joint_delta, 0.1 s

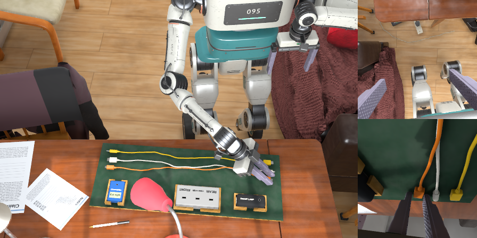R joints 52 14 -48 63 71 -59 140, 633 16 777, 29 65 -71, -91 41 0, 23. L joints 105 38 -78 128 -67 99 -87, 300 120 986, 0 0 -100, 0 -100 0, 128. Torso joints 295. Base. Camera 1251 -366 2113, -56 5 -83, 9 100 0

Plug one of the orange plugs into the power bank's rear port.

R489519505525503494502500 B500500500
